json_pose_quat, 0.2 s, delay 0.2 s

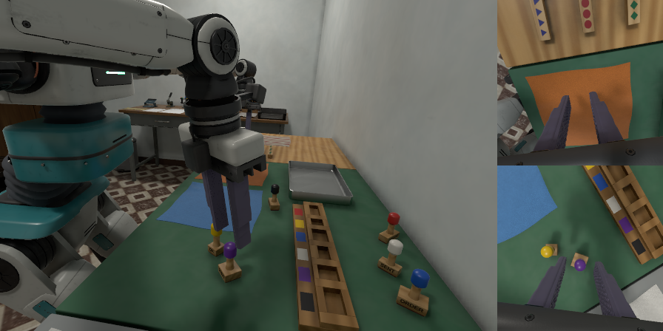R 429 -315 868, 14 10 -99, 62 -79 0, 46. L 461 257 868, -4 -19 -98, 97 -22 0, 32. Base. Camera 425 -647 1094, 7 94 -34, 100 -6 5
{"right": {"position": [0.429, -0.315, 0.868], "rotation": [0.027, -0.942, -0.325, -0.081], "gripper": 0.046}, "left": {"position": [0.461, 0.257, 0.868], "rotation": [0.060, 0.779, 0.620, -0.075], "gripper": 0.032}, "base": [0.000, 0.000, 0.000]}

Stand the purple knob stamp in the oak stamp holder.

{"right": {"position": [0.429, -0.316, 0.854], "rotation": [0.027, -0.942, -0.325, -0.080]}}
